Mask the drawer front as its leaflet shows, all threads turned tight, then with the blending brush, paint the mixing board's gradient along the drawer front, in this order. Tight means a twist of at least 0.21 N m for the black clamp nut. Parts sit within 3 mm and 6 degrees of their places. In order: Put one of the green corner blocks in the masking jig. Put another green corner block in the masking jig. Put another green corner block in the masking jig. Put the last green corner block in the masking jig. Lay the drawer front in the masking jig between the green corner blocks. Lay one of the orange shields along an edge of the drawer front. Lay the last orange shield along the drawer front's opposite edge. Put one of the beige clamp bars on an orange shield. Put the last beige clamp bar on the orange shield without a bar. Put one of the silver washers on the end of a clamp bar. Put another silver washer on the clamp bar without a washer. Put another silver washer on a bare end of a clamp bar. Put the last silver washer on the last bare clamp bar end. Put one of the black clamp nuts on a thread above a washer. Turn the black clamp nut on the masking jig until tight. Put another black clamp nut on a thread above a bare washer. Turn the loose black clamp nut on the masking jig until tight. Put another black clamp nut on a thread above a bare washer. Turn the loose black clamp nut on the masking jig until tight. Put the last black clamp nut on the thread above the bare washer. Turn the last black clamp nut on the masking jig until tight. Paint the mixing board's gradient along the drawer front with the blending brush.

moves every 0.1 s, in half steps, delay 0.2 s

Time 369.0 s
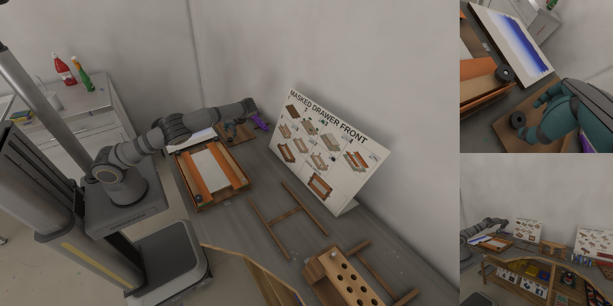C545 R494664444500600500434500575024t512514605i512565605m505537562e453604380

R500510500
R498524499
R498536499
R498540499
R498538499
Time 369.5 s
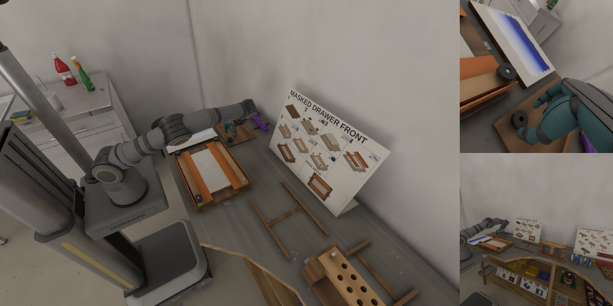C545 R494666444500600500434500575024t512514605i512565605m505537562e453604379

R500532500
R500522500
hold
hold
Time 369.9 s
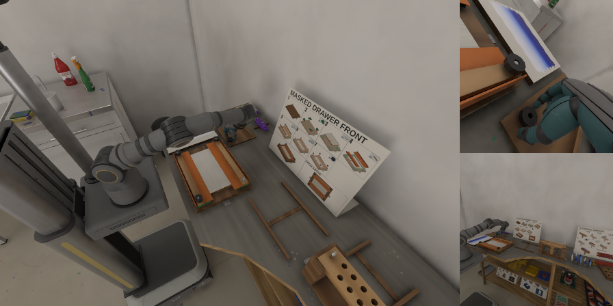C545 R493672444500600500434500575024t512514605i512565605m505537562e454606379

hold
hold
Rt500503500i500497500
Rt500505500i500495500
Rt500506500i500495500
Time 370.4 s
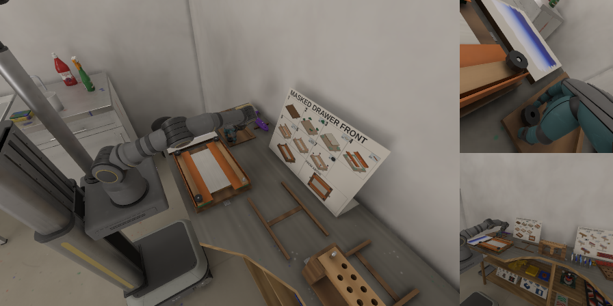C545 R493673444500600500434500575024t512514605i512565605m505537562e454607380

Rt500505500i500495500
Rt500505500i500494500
Rt500505500i500494500
Rt500502499i500498499
